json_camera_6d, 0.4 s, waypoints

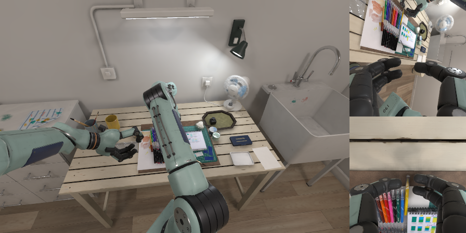R -36 44 1160, 0 74 68, 100 -4 4, 24, tips 0 -24 158, 15 22 160, -15 22 160. L -161 121 690, 64 20 74, 57 -77 -29, 27, tips 0 26 158, 15 -24 160, -15 -24 160. Camera 838, 0 -74 -67
{"right": {"position": [-0.036, 0.044, 1.160], "rotation": [-0.054, -0.674, 0.737, 0.999, -0.037, 0.039], "gripper": 0.024, "thumb": [0.000, -0.024, 0.158], "index": [0.015, 0.022, 0.160], "middle": [-0.015, 0.022, 0.160]}, "left": {"position": [-0.161, 0.121, 0.690], "rotation": [-0.511, -0.610, 0.605, 0.571, -0.768, -0.291], "gripper": 0.027, "thumb": [0.000, 0.026, 0.158], "index": [0.015, -0.024, 0.160], "middle": [-0.015, -0.024, 0.160]}}

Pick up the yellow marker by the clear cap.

{"right": {"position": [-0.037, 0.059, 1.166], "rotation": [-0.051, -0.668, 0.742, 0.999, -0.034, 0.037], "gripper": 0.025, "thumb": [0.000, -0.025, 0.158], "index": [0.015, 0.022, 0.161], "middle": [-0.015, 0.023, 0.160]}, "left": {"position": [-0.161, 0.121, 0.690], "rotation": [-0.512, -0.610, 0.605, 0.571, -0.768, -0.291], "gripper": 0.028, "thumb": [0.000, 0.027, 0.158], "index": [0.015, -0.024, 0.160], "middle": [-0.015, -0.024, 0.159]}}
